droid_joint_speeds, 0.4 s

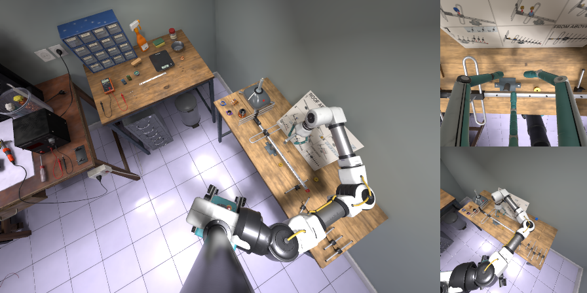R joints 78 49 -68 84 -100 98 13, 592 -248 131, 3 3 -100, -94 -34 -3, 54, tips 0 -33 200, 29 17 199, -29 17 199. Torso joints 336. Base. Camera 71 12 1035, 33 14 -93, 36 -93 -1

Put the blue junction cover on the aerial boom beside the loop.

[-0.18, 0.59, 0.15, 0.16, 0.10, -0.11, 0.88, 0.69, 0.000, 0.000, 0.000, 0.000, 0.000, 0.000, 0.000, 0.000, 0.000, 0.000, 0.000, 0.000, 0.000]
